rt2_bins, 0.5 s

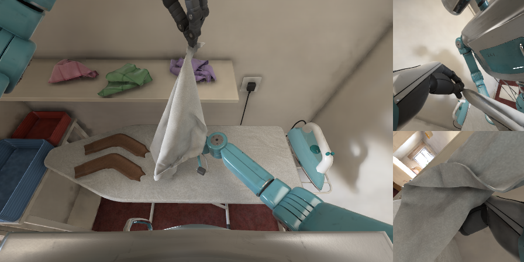R 425 130 1018, 19 62 -76, 21 73 65, 0, tips 15 38 123, 21 48 125, 5 40 121. L 375 14 1448, -14 -20 -97, 58 78 -24, 0, tips 15 -54 122, 21 -60 125, 5 -39 121. Base. Head 0 54. Camera 89 0 1587, 58 0 -81, 0 -100 0

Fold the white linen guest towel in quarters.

0 137 134 123 128 128 128 255 128 128 128 128 128 128 128 128 128 95 111 112 127 129 133 255 128 128 128 128 128 128 128 128 128 128 128 128 128 128
